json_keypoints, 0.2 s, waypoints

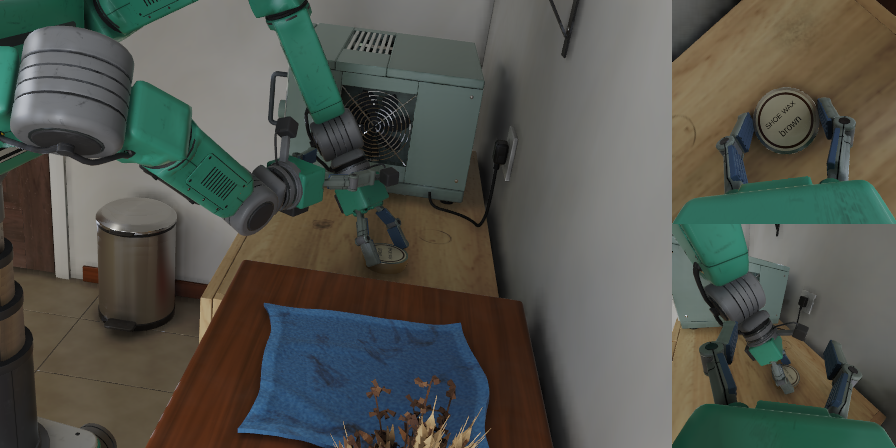R 537 187 190, 39 92 0, 92 -39 0, 98. L 618 262 25, 56 -22 -80, -35 -94 0, 76. Camera 779 -889 592, -20 89 -41, 96 26 10
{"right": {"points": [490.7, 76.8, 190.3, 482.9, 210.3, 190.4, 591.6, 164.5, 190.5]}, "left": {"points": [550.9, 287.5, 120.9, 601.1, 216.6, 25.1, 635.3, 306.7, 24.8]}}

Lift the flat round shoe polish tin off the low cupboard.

{"right": {"points": [496.0, 90.7, 188.7, 487.6, 224.2, 188.7, 596.5, 178.9, 189.0]}, "left": {"points": [529.7, 294.1, 219.5, 584.5, 233.1, 124.2, 611.6, 303.2, 124.6]}}
